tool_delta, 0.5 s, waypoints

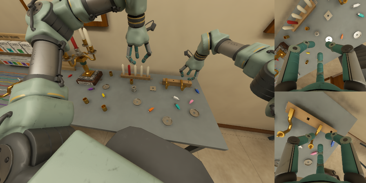R 334 380 497, 3 98 21, 99 0 -15, 34, tips 0 -25 147, 21 12 146, -22 13 147. L 5 224 425, 5 98 18, 94 1 -34, 34, tips 0 25 147, 22 -13 147, -22 -13 147. Base. Camera 498, 0 73 68, 100 0 0

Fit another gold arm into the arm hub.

R485500566500500500500i500500500m500500500 L500500500500500500501t500500501i500500500m500500500 B500500500
